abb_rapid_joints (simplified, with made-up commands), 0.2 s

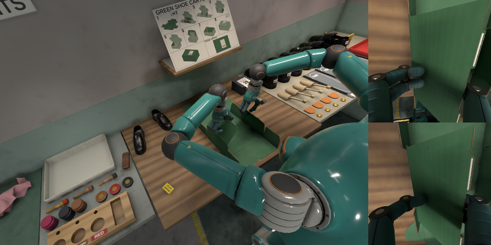R joints 98 54 -80 98 98 -78 -26, 483 -104 141, -1 11 -99, 0 99 11, 11, tips 0 -16 130, 12 13 131, -12 13 131. L joints 89 47 -66 98 -90 87 -21, 473 70 139, -1 -11 -99, 0 -99 11, 11, tips 0 12 129, 12 -16 129, -12 -16 130. Torso joints 465. Base. Camera -28 460 824, 67 -26 -70, -48 -87 -14
T_ROB_R: MoveAbsJ [98.3,53.7,-79.9,97.7,98.2,-77.6,-26.2], v10, fine, tool0;
T_ROB_R: g_MoveTo 11.3;
T_ROB_R: Set_thumb [0.0,-15.6,129.5];
T_ROB_R: Set_index [11.5,12.6,130.7];
T_ROB_R: Set_middle [-11.5,12.9,130.7];
T_ROB_L: MoveAbsJ [89.1,46.8,-65.5,97.9,-90.3,87.4,-20.8], v10, fine, tool0;
T_ROB_L: g_MoveTo 11.3;
T_ROB_L: Set_thumb [0.0,12.2,129.4];
T_ROB_L: Set_index [11.5,-16.2,129.1];
T_ROB_L: Set_middle [-11.5,-16.0,129.7];
Set_torso [465.1];
Set_base [0.0,0.0,0.0];

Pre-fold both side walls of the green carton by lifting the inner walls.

T_ROB_R: MoveAbsJ [95.9,62.2,-78.4,100.4,101.8,-74.7,-33.0], v300, fine, tool0;
T_ROB_R: g_MoveTo 15.5;
T_ROB_R: Set_thumb [0.0,-18.6,129.5];
T_ROB_R: Set_index [11.5,15.7,130.7];
T_ROB_R: Set_middle [-11.5,15.9,130.8];
T_ROB_L: MoveAbsJ [85.1,55.2,-61.8,101.6,-86.9,84.7,-26.3], v300, fine, tool0;
T_ROB_L: g_MoveTo 14.2;
T_ROB_L: Set_thumb [0.0,14.2,129.4];
T_ROB_L: Set_index [11.5,-18.2,129.1];
T_ROB_L: Set_middle [-11.5,-18.0,129.7];
Set_base [-0.1,-0.1,0.0];
